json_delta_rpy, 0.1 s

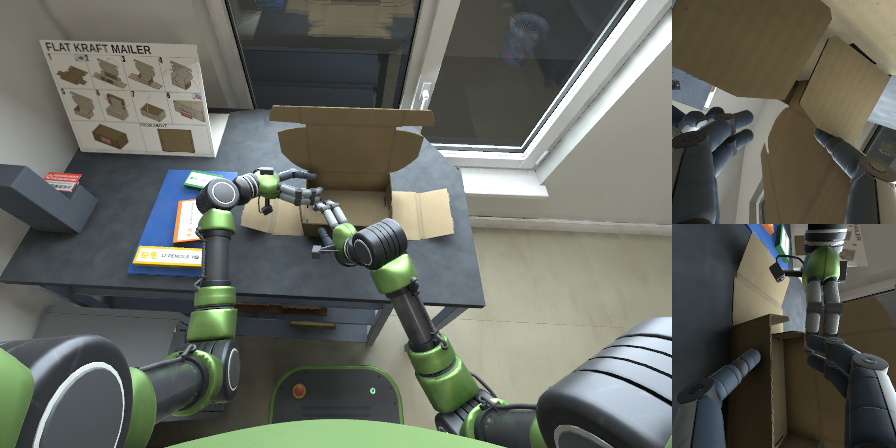R 487 33 911, 77 50 -40, 45 1 89, 51, tips 0 -35 145, 12 33 147, -12 33 147. L 583 57 919, 13 -97 -22, 91 20 -36, 67, tips 0 43 145, 12 -41 146, -12 -41 146. Base. Head 0 60. Camera 94 0 1570, 50 0 -87, 0 -100 0

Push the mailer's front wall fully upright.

{"right": {"grip": 0.39}, "left": {"position": {"x": -1.2, "y": 2.8, "z": -2.5}, "rotation": {"roll": -0.5, "pitch": -3.3, "yaw": -3.3}, "grip": 0.63}}
